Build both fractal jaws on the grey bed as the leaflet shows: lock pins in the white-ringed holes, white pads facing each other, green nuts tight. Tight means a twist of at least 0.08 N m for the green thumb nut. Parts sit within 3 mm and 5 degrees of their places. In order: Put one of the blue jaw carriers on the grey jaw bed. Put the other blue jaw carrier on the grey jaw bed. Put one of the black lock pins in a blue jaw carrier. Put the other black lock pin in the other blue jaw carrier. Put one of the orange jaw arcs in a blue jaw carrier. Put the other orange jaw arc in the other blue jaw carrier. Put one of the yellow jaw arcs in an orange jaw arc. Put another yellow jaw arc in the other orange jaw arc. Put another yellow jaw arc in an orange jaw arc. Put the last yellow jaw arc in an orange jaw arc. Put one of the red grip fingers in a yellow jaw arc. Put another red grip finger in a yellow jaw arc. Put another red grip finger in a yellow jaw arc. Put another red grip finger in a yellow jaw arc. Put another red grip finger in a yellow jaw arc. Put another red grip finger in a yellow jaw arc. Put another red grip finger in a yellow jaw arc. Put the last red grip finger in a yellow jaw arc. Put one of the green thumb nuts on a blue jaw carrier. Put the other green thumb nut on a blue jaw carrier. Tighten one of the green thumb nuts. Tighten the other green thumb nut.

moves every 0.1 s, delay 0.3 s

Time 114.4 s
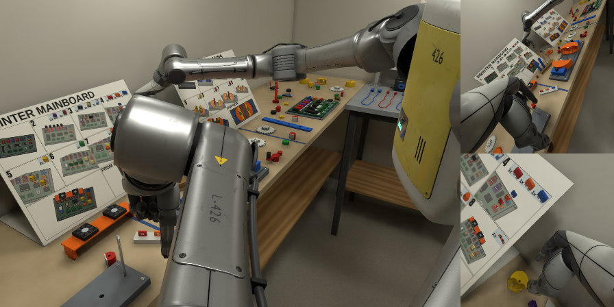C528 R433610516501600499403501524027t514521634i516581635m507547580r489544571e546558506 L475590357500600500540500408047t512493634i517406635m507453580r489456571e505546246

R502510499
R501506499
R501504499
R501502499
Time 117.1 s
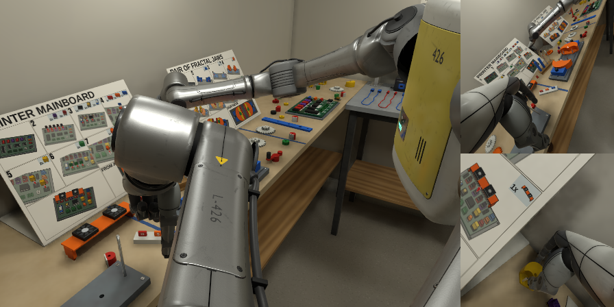C528 R433628515500600500403500526016t515527634i517572635m507547579r489544570e545568501 L475590357500600500540500408047t512493634i517406635m507453580r489456571e505546247

R501461499t501511498m500500497r500500497
R501453499t500511497m500500497r500501497
R501452500t500511497m500500497r500501497e498476509
R501452499t500511497m500500497r500501497
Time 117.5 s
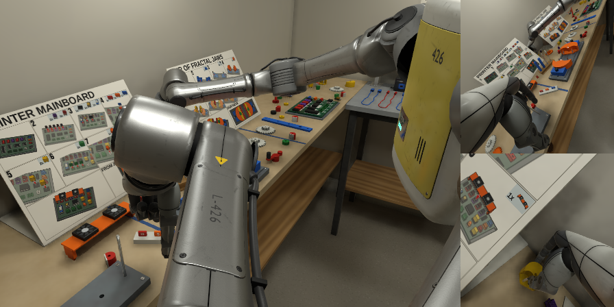C528 R433624515500600500403500526015t515528634i517571636m507547575r489544566e546566502 L475590357500600500540500408047t512493634i517406635m507453580r489456571e505546247

R503452499t500510498m500500497
R512456492t500510498m500501497r500501498
R524463485t500510498
R538478477t500511498r500502499
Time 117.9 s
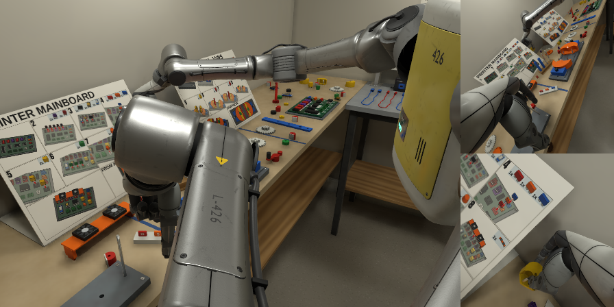C528 R433604515500600500403500526015t515528634i516571636m507547571r489545562e546557506 L475590357500600500540500408047t512493634i517406635m507453580r489456571e505546247

R548491471t500511498
R552499467500499499500t500511497
R551500464499496499500t500511497e537496514
R547501460499490499500t500511497e533493512
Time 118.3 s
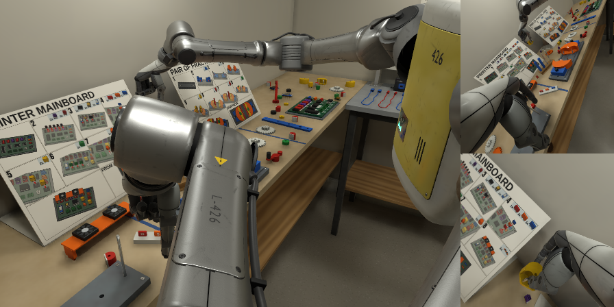C528 R441590510499600500403499526015t515528634i516571636m507548568r489546560e555552513 L475590357500600500540500408047t512493634i517406635m507453580r489456571e505546247

R541500455499482499500t500510498e527493509
R533501451499474499500t500510498e518493506
R527500450499468499500t500510498
R522500450499465498500t500511498
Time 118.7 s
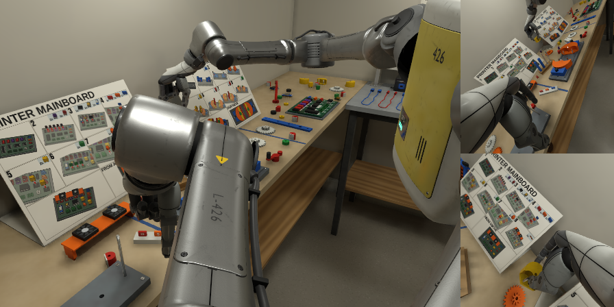C528 R462589495499600501402499520015t515528634i516571636m507548568r489547560e571550519 L475589357500600500540500408047t512493634i517406635m507453580r489456571e505546247

R520500450499464499500t500511498
R518499450499464499500t500511497
R518500451499464499500t500511497
R518504451498464499500t500510497
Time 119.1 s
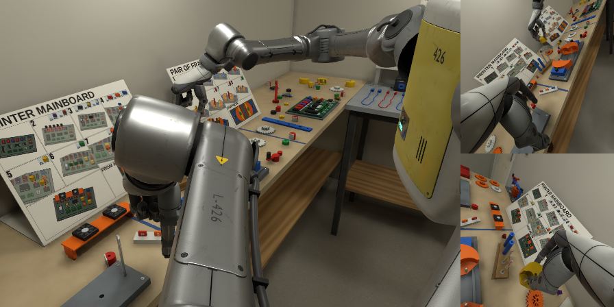C528 R474590475500600501403500478015t515528634i516571636m507548568r489547560e577547521 L475590357500600500540500408047t512493634i517406635m507453580r489456571e504546247

R518510452498466499500t500510498i502489497
R513524463499474500500t500510498
R509538476499483500500t500511498
R505538489499492500500t500511497
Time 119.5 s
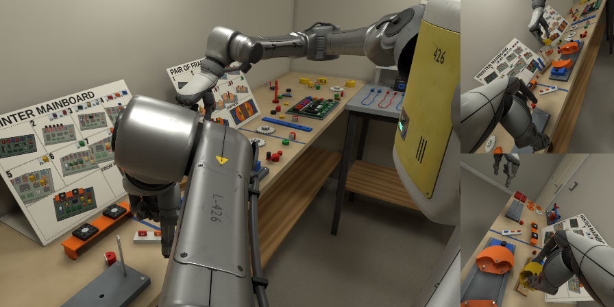C528 R481590455500600501426501433015t515528634i516571636m507548568r489547560e572546521 L475590357500600500540500408047t512493634i517406635m507453580r489456571e504546247

R502529496t500511497i501490497
R501520499t500511497
R501514499t500511498
R501509500500500500500t500511498
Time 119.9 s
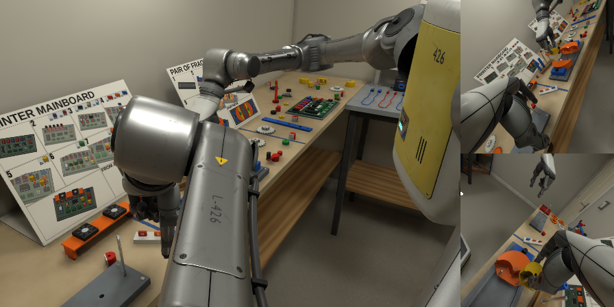C528 R485603444500600500447500415015t515528634i517571635m507548568r489547560e568554517 L475590357500600500540500408047t512493634i517406635m507453580r489456571e504546247

R501506500t500511498
R501503500t500511498
R501502500t500511498
Rt500511498
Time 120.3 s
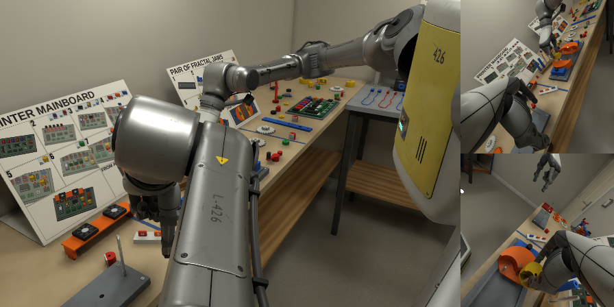C528 R485610444500600500447500415016t515528634i517571635m507548568r489547560e569558516 L475590357500600500540500408047t512493634i517406635m507453580r489456571e505546247

Rt500511498
Rt500511497
Rt500511497
R501499499t500511497i501490498
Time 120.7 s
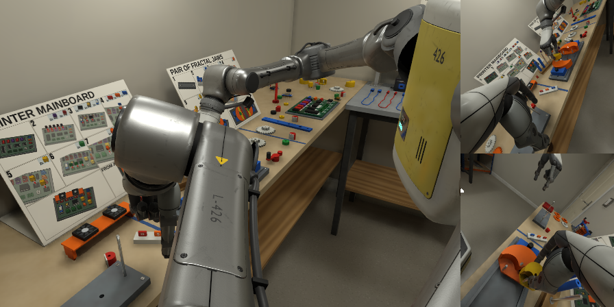C528 R485611444500600500447500415016t515528634i517571635m507548568r489547560e569559516 L475590357500600500540500408047t512493634i517406635m507453580r489456571e505546247

R502500499501502500500t500511498
R502501498502505500500t500511498
R502501498501505500500t500511497
R501501499t500511497
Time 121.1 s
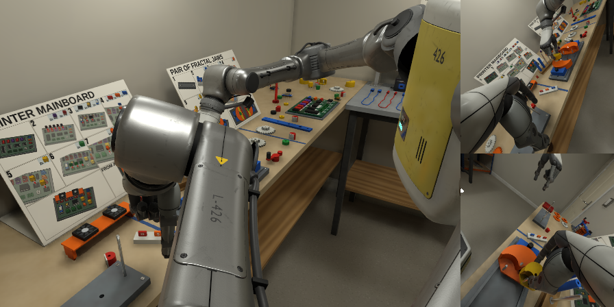C528 R485611444500600500447500415015t515528634i517571635m507548568r489547560e569559516 L475590357500600500540500408047t512493634i517406635m507453580r489456571e505546247

Rt500510497
Rt500510498
R501499499t499510498
Rt499510498
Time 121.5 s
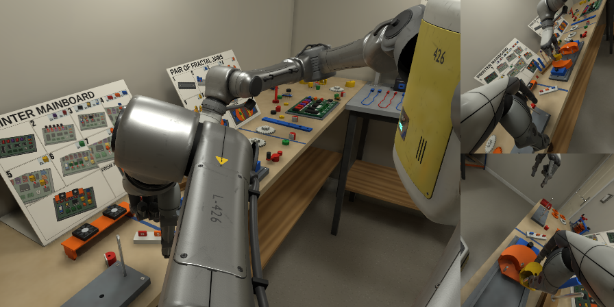C528 R485612444500600502442501418015t515528634i516571636m507548568r489547560e569560516 L475590357500600500540500408047t512493634i517406635m507453580r489456571e504546247

Rt499511498
R502499500499500500500t499511497
R502499501497500501500t499511497
R501501501t499511497
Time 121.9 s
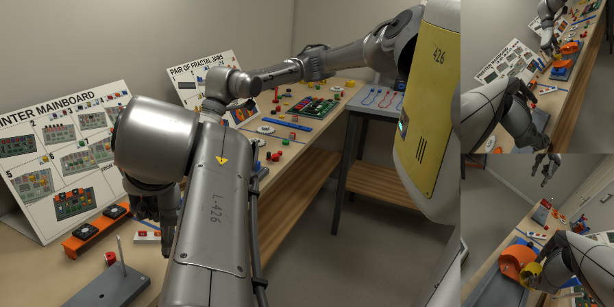C528 R485612444500600501442501418015t515528634i516571636m507548568r489547560e569560516 L475590357500600500540500408047t512493634i517406635m507453580r489456571e504546247

R501502500t499510498
R501503499t499510498
R501502500t499510498
R501502500t499511497
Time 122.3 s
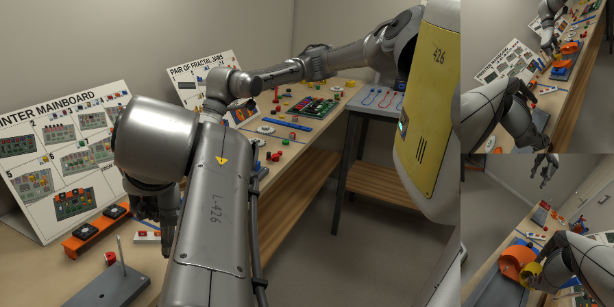C528 R485612444499600499442499418015t515528634i516571636m507548568r489547560e571560516 L475590357500600500540500408047t512493634i517406635m507453580r489456571e505546247

R501502500t499511497
Rt499511497
Rt499510498
Rt499510498
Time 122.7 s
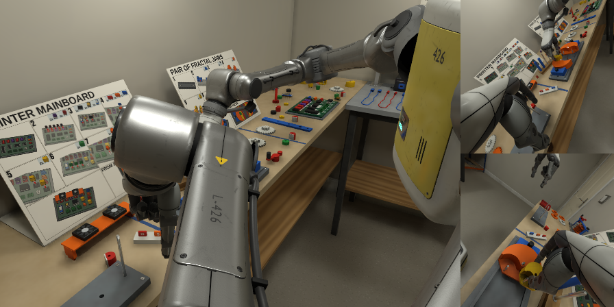C528 R485614444499600499442499418015t515528634i516571636m507548568r489547560e571561516 L475590357500600500540500408047t512493634i517406635m507453580r489456571e505546247

Rt499510498
Rt499511498
R502502499501500500500t499511498
R502504499502499500500t499511497
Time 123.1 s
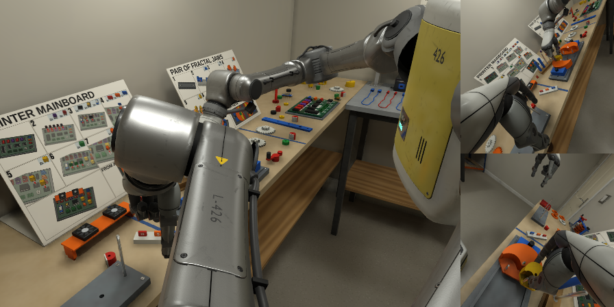C528 R485614444499600499442499418015t515528634i516571636m507548568r489547560e571561516 L475590357500600500540500408047t512493634i517406635m507453580r489456571e504546247

R502504500t499511497
R501501500t499508498i501492498
Rt500503500i501497500
Rt500499500i500501500
